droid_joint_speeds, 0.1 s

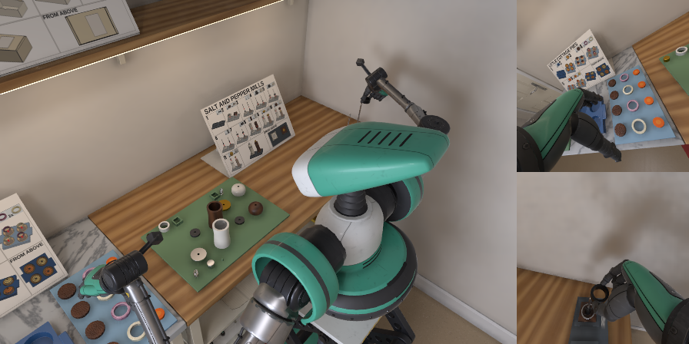R joints 71 93 -58 71 54 -69 91, 424 -782 206, 42 -8 -90, -18 -98 0, 20, tips 15 23 124, 16 70 125, 6 45 62, -10 42 56, -22 41 51. L joints -4 55 56 126 64 -108 16, 342 480 239, 0 0 -100, -96 -26 0, 96, tips 15 12 123, 21 -106 124, 4 -106 125, -13 -107 122, -28 -104 102. Torso joints 264. Base. Camera -231 600 1037, 52 -55 -65, -73 -69 0

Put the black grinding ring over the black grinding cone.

[0.01, -0.14, 0.03, -0.09, -0.13, -0.02, 0.07, 0.95, 0.000, 0.000, 0.000, 0.000, 0.000, 0.000, 0.000, 0.000, 0.000, 0.000, 0.000, 0.000, 0.000, 0.000, 0.000, 0.00, 0.00, 0.00, 0.00, 0.00, 0.00, 0.00, 0.00, 0.000, 0.000, 0.000, 0.000, 0.000, 0.000, 0.000, 0.000, 0.000, 0.000, 0.000, 0.000, 0.000, 0.000, 0.000, 0.000, 0.000, 0.000, 0.00]
